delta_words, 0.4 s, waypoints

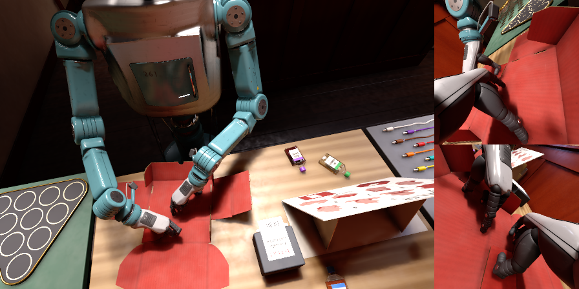R -214 797 209, 12 99 -5, 94 -13 -32, 30, tips 16 16 107, 16 78 107, 6 44 75. L -159 797 301, -3 100 -3, 75 4 66, 75, tips 14 18 119, 15 -101 125, 6 -44 74. Base. Camera 808, -5 82 57, 100 6 0

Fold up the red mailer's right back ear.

R left 55 up 46 away 1 tipaway 5 cw 5 tipright 10 open 1t500499499i500500500m500500500 L right 4 down 16 away 4 tipaway 2 tipright 2 close 15t501498500i501511502m500500499
